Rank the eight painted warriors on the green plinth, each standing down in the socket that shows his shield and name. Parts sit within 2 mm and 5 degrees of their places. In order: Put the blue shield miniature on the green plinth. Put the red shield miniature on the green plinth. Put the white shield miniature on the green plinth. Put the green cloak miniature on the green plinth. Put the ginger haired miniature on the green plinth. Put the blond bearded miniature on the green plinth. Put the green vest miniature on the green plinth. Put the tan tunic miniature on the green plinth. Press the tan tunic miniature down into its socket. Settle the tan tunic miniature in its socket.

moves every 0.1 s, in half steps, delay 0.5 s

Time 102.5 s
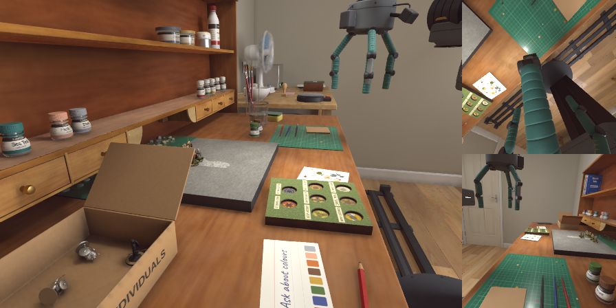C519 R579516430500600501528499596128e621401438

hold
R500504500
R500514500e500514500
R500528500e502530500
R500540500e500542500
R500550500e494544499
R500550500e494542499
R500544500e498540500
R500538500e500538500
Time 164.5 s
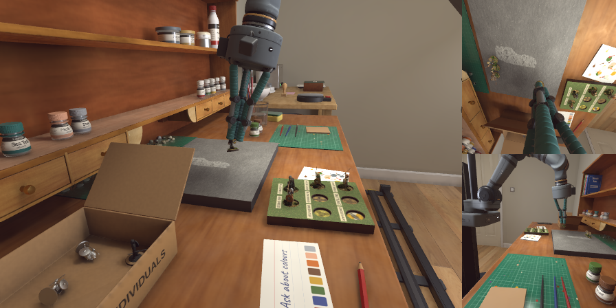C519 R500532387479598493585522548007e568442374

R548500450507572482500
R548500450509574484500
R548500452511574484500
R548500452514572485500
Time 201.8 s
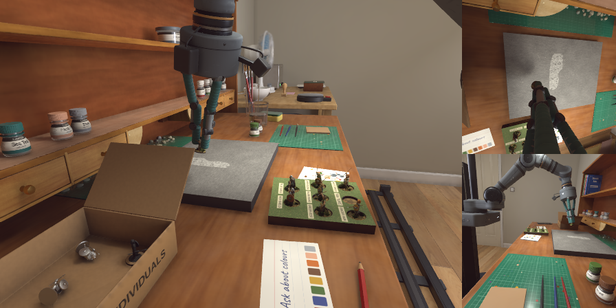C519 R484532382485596524461472588010e551449357

R553500478482574503500
R553500476484574503500
R553502478484574501500
R555500478486576499500
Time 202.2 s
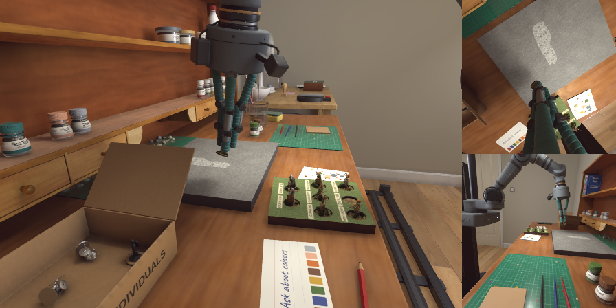C519 R496533377489598517517485597010e559443357

R553500478486576499500
R553500476487576498500
R555500478487576496500
R555500478489574494500
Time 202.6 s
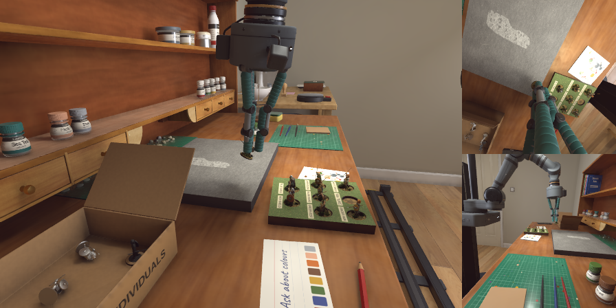C519 R508533371492599510568498574010e567438356

R553500476488574492500
R553500476490574492500
R557500477490574492500
R566502473492568491500
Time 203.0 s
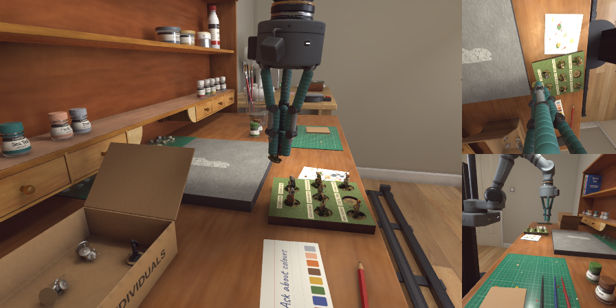C519 R521533366496600502599503517010e576434354

R570510471494556491500e546494487
R556532475497534492500
R540552484497516494500
R519550492
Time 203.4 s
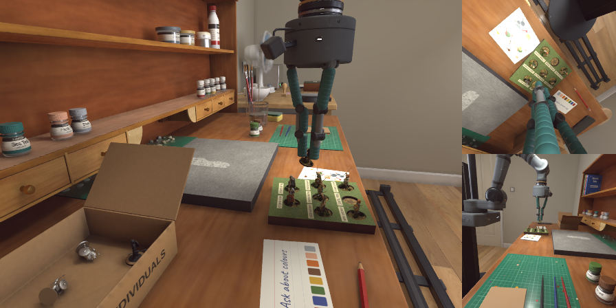C519 R532533361500600496594499467010e582432352

R506536499
R500518502
R500508500
hold
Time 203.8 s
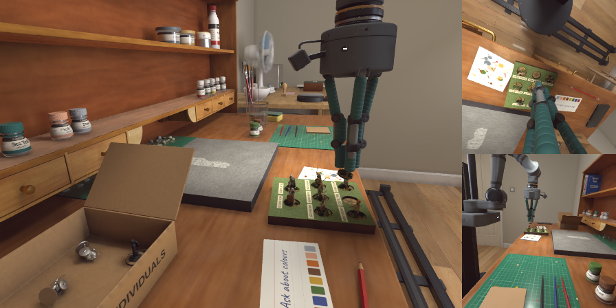C519 R545538356502600492577493436010e591431349

hold
hold
hold
hold
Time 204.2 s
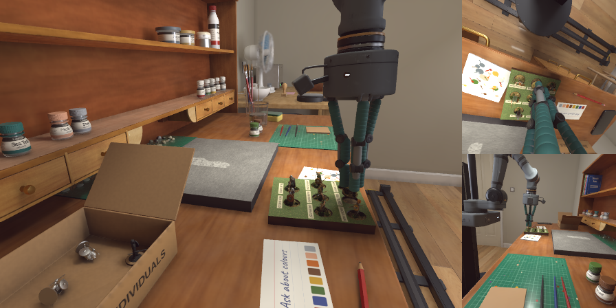C519 R547545355503600491576492436010e586431350

R500504500502500502500
R500506498503500504500
R502506498
R502506498
R500506498
R499504496496500499500
R500502500487500496500
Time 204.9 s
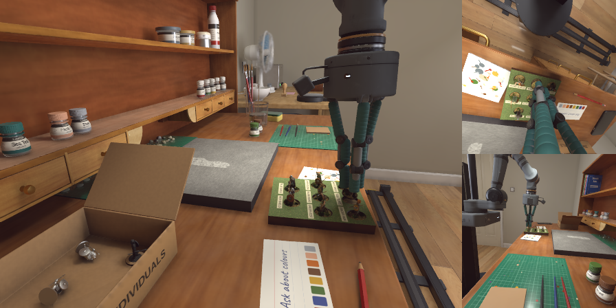C519 R547545355502600492576493436010e586431350

R499502506479500494500
R498502509472500493500
R495502507475500495500
R496502503485500497500
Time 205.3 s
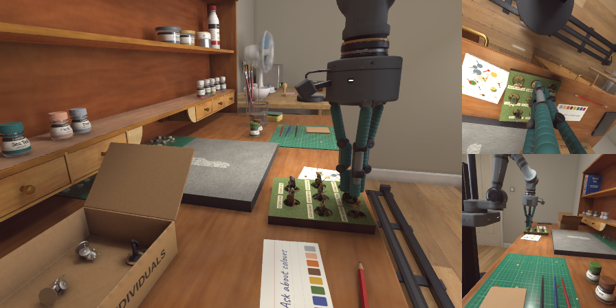C519 R547547355501600492576494436010e586431350

hold
R498502500
hold
hold
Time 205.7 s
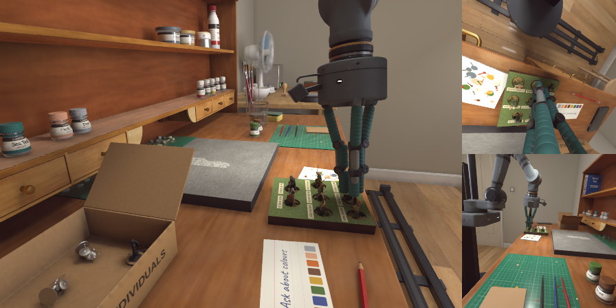C519 R547547355506597478576481437010e581433357

R498502500500500500508
hold
hold
hold
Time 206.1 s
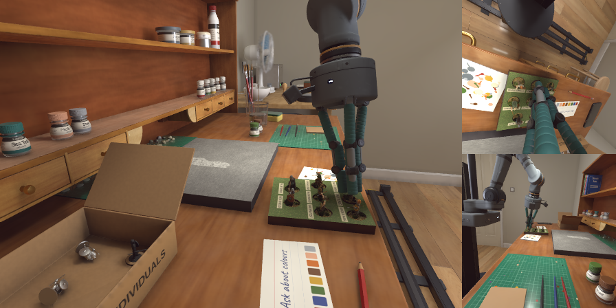C519 R547547356508595471575476439010e578434361

hold
hold
R500500500500500500490
hold
hold
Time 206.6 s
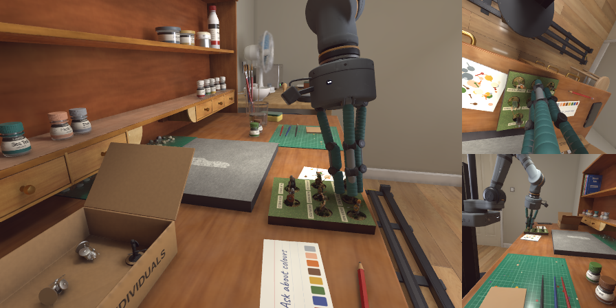C519 R546547356508595471575475439018e578434361

hold
hold
hold
R500500500500500500497
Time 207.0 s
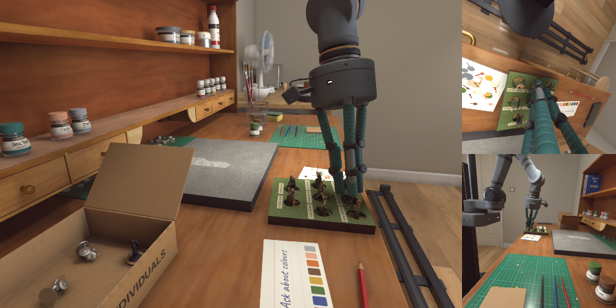C519 R546547356508595471575476439018e578434361

hold
hold
hold
hold
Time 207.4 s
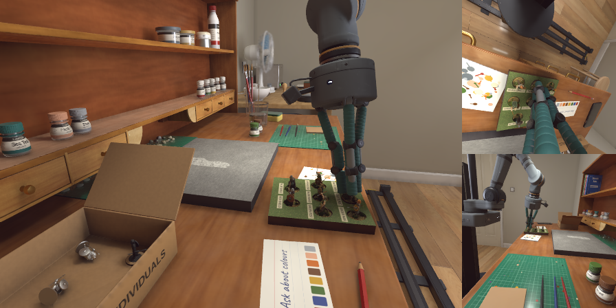C519 R546547356508595471575475439010e578434361

hold
hold
R502498498504506501500
R503498495509510502500
R503500495507508503500
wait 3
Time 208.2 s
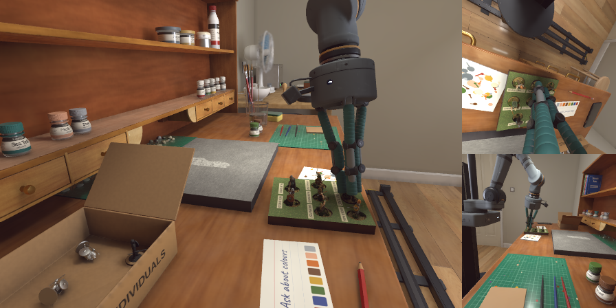C519 R546547356508595471575475439010e578434361

R500498500
hold
hold
hold
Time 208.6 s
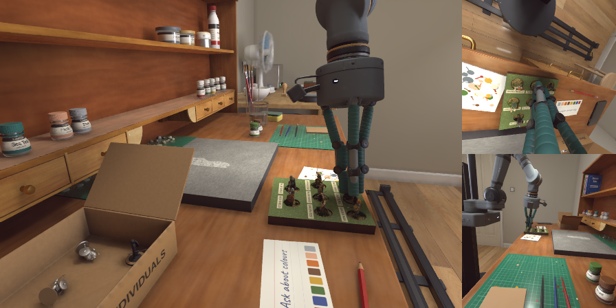C519 R547547355504597475572480434010e581433358

R500502500500498498500
R502502498
hold
R501500496496500499500
R500502500488500500500
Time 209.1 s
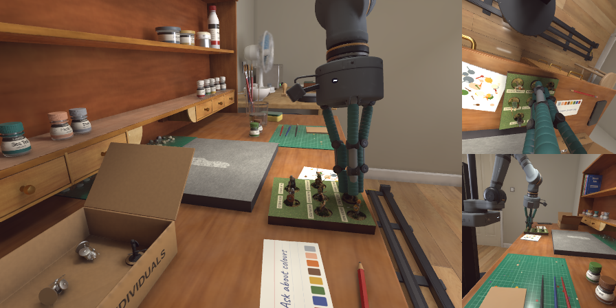C519 R547547355505597475572479434010e581433358

R499504504478500500500
R498504509474500501500
R498502509476500500500
R499502504486500501500
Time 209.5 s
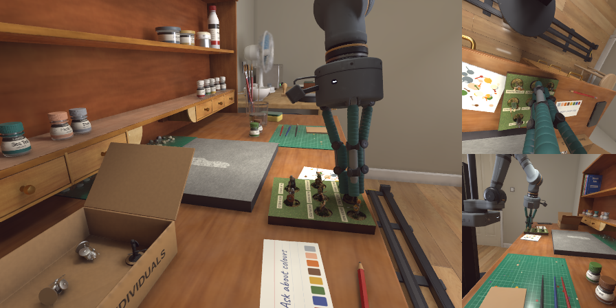C519 R547547355506596474573478435010e580433359

hold
hold
hold
hold
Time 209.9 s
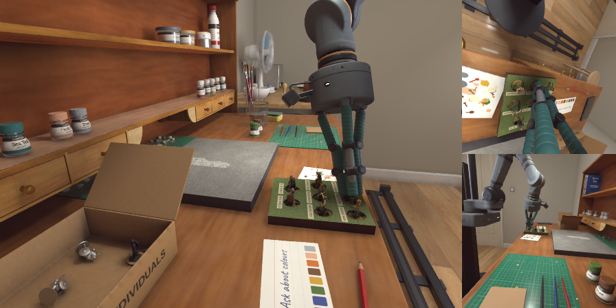C519 R547548356506591459573468439010e577435366

R500500500500500500507
hold
hold
hold
hold
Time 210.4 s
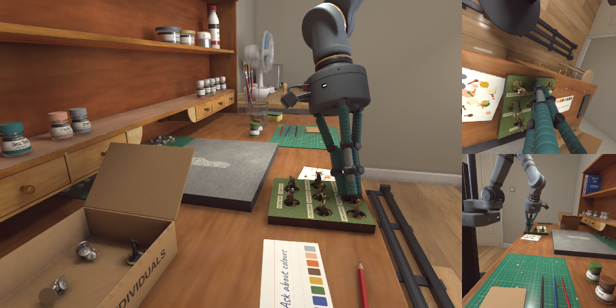C519 R547548356506589455573465441010e575437370

hold
hold
R499490504
R500478510
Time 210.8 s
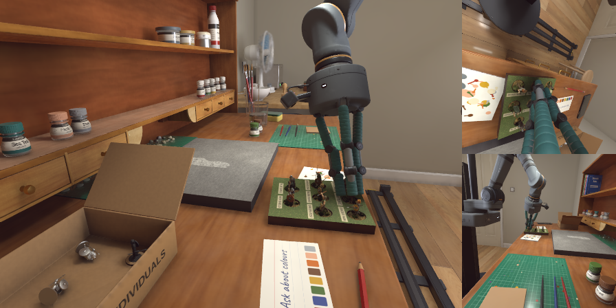C519 R547548356506589455573465441017e575437370

R499464518
R496454523
R496458521
R499472514
R499486506
hold
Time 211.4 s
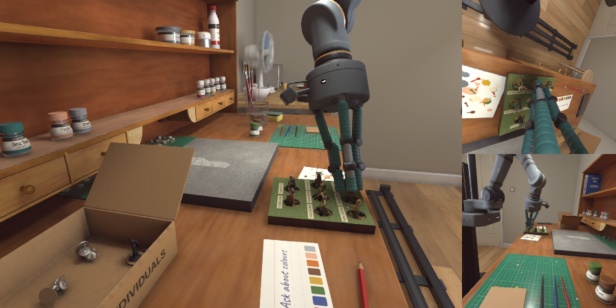C519 R547546357506589456573465441017e577436370

hold
hold
R495492497507502495540
R491484494516504487540
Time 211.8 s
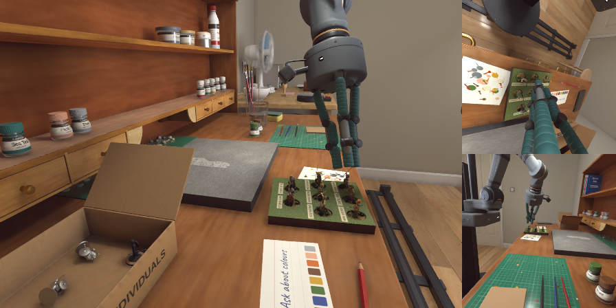C519 R546537362506589456573466440017e581435370

R488482490521504480540
R488482490522504478540
R488482490524504477540
R490482492524504477540
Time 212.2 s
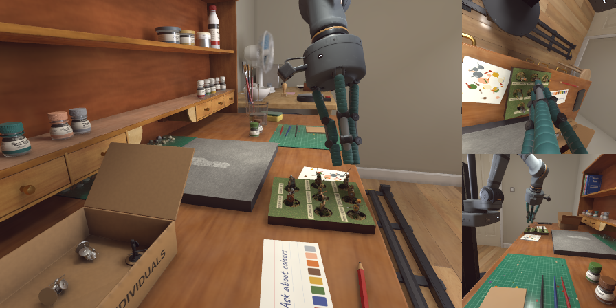C519 R546537362507590456572465440017e581435370

R490482492524504477540
R488482492524504477540
R488482490521504480540
R488484492517504485500
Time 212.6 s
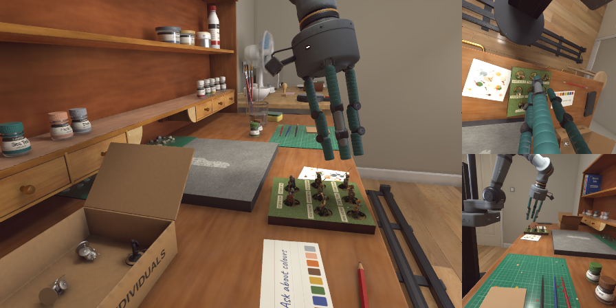C519 R543532360519594471565466432042e578434363

R495490495511502492500
R500498498
hold
hold
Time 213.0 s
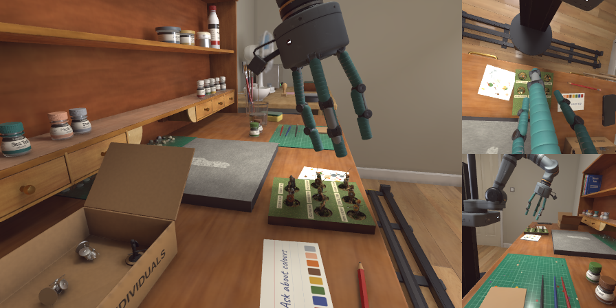C519 R541528358533593487557469424078e570436356

hold
R504506501495498505460
R509514504492496510460
R511516506489494516460
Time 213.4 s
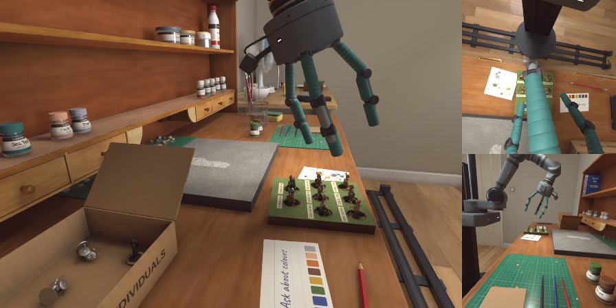C519 R540526358538592493554472421105e566438352

R511516506486494521460
R511518506484494523460
R511518506484492523460
R511516506484492523460
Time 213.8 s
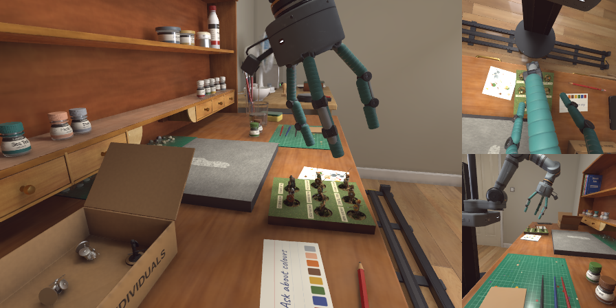C519 R540527358536593491556471422100e567437353

R511516506486494521460
R511516506487494517465
R509514504490496512500
R505508503495498507500
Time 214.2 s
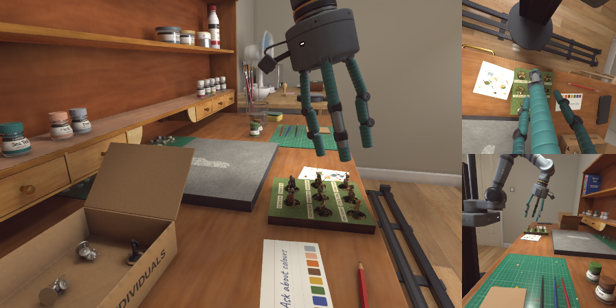C519 R543531359522596482564472429066e575434356

hold
hold
hold
hold
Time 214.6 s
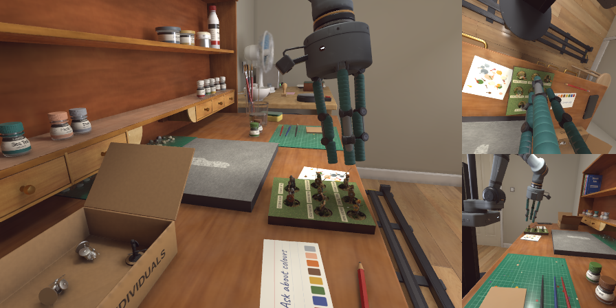C519 R545535360510596472572474435030e583433360

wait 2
R501512496500502500500
R502526489
R504536487500502500500
R504538489
R504534489
